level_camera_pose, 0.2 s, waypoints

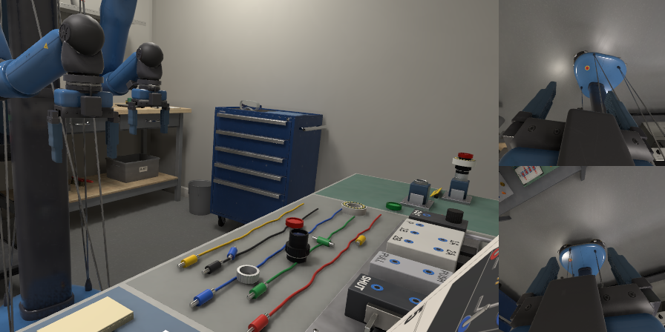R -315 151 715, 0 100 0, -73 0 -68, 94. L -302 151 1135, 0 100 0, -73 0 -68, 94. Base. Camera 273, 1 21 98, 100 -7 0
R421538429500600500427500432094 L425538534500600500427500432094 B500500500

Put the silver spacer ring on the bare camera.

B519497505
